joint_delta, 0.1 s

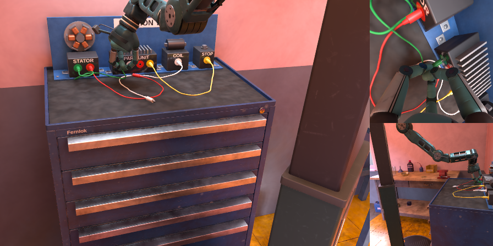R joints 27 41 55 35 -92 61, 620 -213 1009, 33 -20 -92, -9 -98 18, 1, tips 0 -5 149, -11 -6 132, -8 5 149. Torso joints 839. Base. Camera -199 643 1418, 48 -74 -47, -83 -56 5

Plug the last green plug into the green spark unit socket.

R501521460500517487502t500515490i501501502m516491488 B500500500
